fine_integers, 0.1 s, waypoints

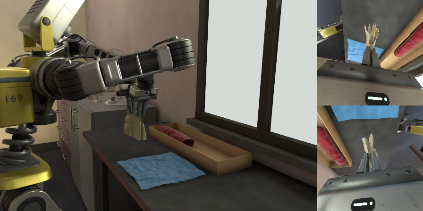R 413 -68 179, 5 27 -96, -99 12 -2, 8. L 425 3 179, -5 -27 -96, 98 -19 1, 3. Base. Camera -284 -892 414, 69 70 -18, 72 -70 1
41281,-6802,17895,-19303,21800,2529,842,42508,345,17902,22704,18697,-3128,291,0,0,0

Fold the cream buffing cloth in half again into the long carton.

41315,-6881,17869,-19431,21729,2578,556,42488,266,17865,22592,18767,-3086,592,339,5,-235
